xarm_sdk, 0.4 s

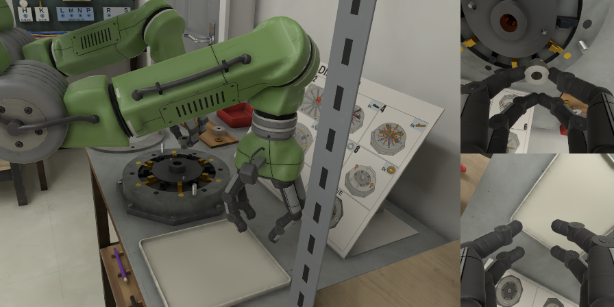R 478 -230 110, 0 0 -100, -75 67 0, 33, tips 19 -25 147, 18 25 146, -18 25 146, -18 -25 146. L 447 118 106, 27 14 -95, -44 90 1, 22, tips 18 18 146, 18 -20 146, -18 -3 146, -18 7 146. Base. Camera 257 -685 472, 30 84 -44, 95 -31 6
right.set_servo_cartesian([478.2, -230.2, 109.8, 179.7, -0.1, -131.7])
right.set_gripper_position(225)
right.move_thumb(18.6, -24.7, 146.8)
right.move_index(18.4, 24.7, 146.4)
right.move_middle(-18.4, 24.8, 146.3)
right.move_ring(-18.4, -24.9, 146.5)
left.set_servo_cartesian([446.8, 118.0, 106.0, 179.6, 18.0, -153.8])
left.set_gripper_position(146)
left.move_thumb(18.0, 17.9, 146.1)
left.move_index(18.4, -19.7, 145.8)
left.move_middle(-18.4, -3.2, 146.2)
left.move_ring(-18.4, 6.9, 145.7)
base.move(0.0, 0.0, 0.0)

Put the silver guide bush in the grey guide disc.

right.set_servo_cartesian([478.2, -230.2, 109.9, 179.7, 0.0, -131.7])
right.set_gripper_position(223)
right.move_thumb(18.6, -24.8, 146.8)
right.move_index(18.4, 24.4, 146.5)
right.move_middle(-18.4, 24.3, 146.3)
right.move_ring(-18.4, -24.4, 146.1)
left.set_servo_cartesian([421.8, 68.1, 103.3, 179.9, 17.3, -156.2])
left.set_gripper_position(47)
left.move_thumb(18.1, 0.0, 138.4)
left.move_index(18.4, 5.2, 135.2)
left.move_middle(-18.4, 21.5, 130.9)
left.move_ring(-18.4, -17.2, 131.6)
base.move(0.2, 0.1, 0.0)
